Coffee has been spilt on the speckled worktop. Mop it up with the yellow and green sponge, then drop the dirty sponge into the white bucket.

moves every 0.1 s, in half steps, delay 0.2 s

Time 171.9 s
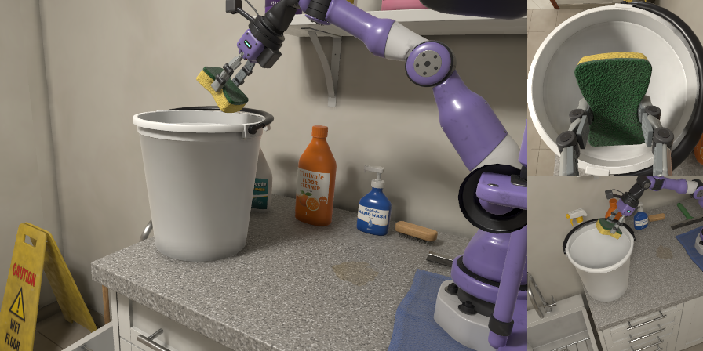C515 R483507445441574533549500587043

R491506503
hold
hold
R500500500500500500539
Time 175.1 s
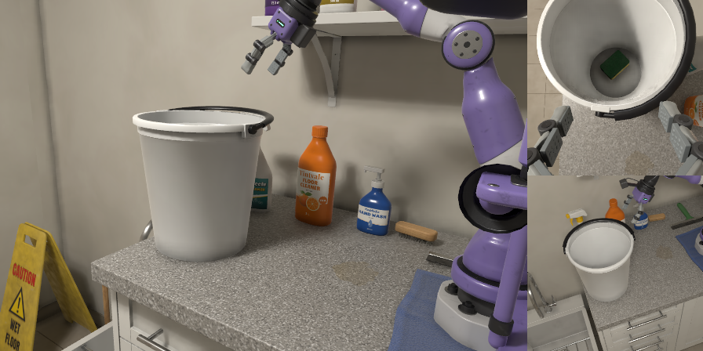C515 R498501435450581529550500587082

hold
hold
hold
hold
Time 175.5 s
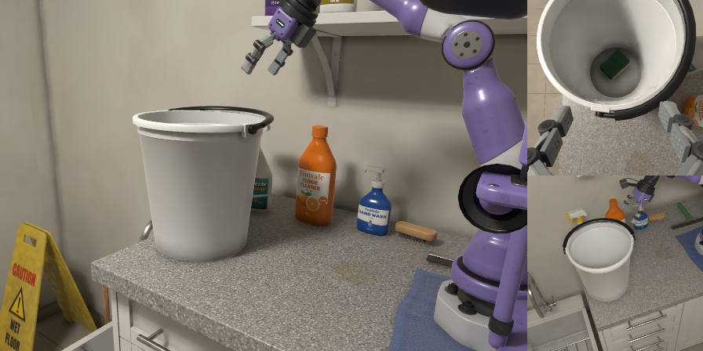C515 R498501435450581529550500587082

done
